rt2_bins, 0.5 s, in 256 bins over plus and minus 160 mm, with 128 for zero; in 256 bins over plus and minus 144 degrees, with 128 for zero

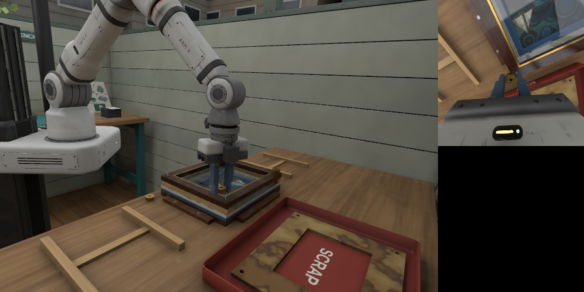R 541 -336 98, 0 -1 -100, 91 40 0, 25. Base. Camera 466 -892 351, 11 96 -26, 99 -10 5

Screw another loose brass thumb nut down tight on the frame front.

0 132 137 128 128 128 141 255 128 128 128
